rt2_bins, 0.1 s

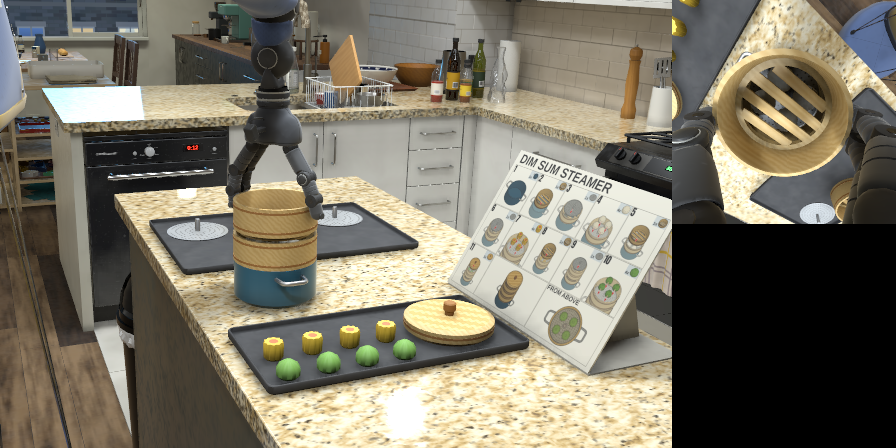R 663 -268 182, 2 -2 -100, -75 66 -3, 152, tips 0 -92 176, 15 83 178, -15 83 178. Base. Camera 501 -1705 583, 18 94 -29, 98 -18 3

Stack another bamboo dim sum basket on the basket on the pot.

0 128 128 126 128 128 128 25 128 128 128 128 128 128 128 128 128 128 128 128
